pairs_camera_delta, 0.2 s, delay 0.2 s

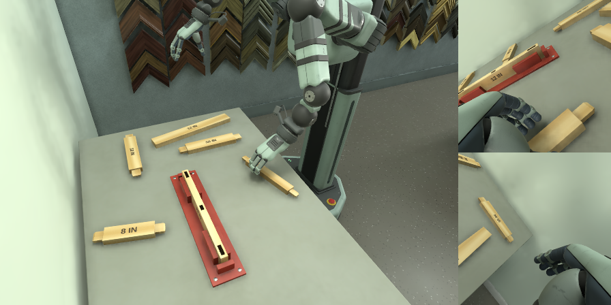R -137 -334 1033, -1 78 63, -90 27 -35, 81, tips 13 -10 103, 18 89 104, 3 90 105, -11 90 102. L 94 34 923, -19 62 76, 76 -40 51, 42, tips 13 -12 104, 18 -67 105, 3 -67 105, -10 -67 102. Base. Camera 637, 1 -78 -63

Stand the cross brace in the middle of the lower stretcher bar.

R: rotation rx=-0.1 ry=+0.0 rz=+0.0 | L: position x=-1 y=+9 z=+7 grip=-15 thumb thumb_x=+0 thumb_y=-7 thumb_z=+0 index index_x=+0 index_y=+8 index_z=+0 middle middle_x=+0 middle_y=+9 middle_z=+0 ring ring_x=+0 ring_y=+8 ring_z=+0
